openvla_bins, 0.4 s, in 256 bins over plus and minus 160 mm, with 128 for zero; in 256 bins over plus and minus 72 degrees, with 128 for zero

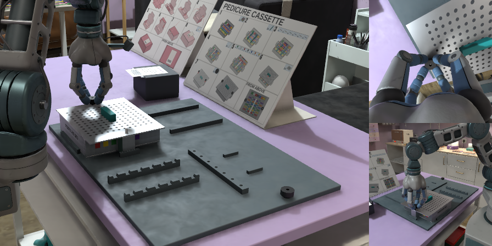R -241 -70 1329, -3 92 39, -61 29 -74, 22, tips 0 -21 157, 21 0 158, 0 20 158, -20 0 157. Base. Camera 544, 2 -92 -39

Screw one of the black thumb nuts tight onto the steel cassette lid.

128 128 128 126 204 160 11 128 128 128 128 128 128 128 128 128 128 128 128 128 128 128
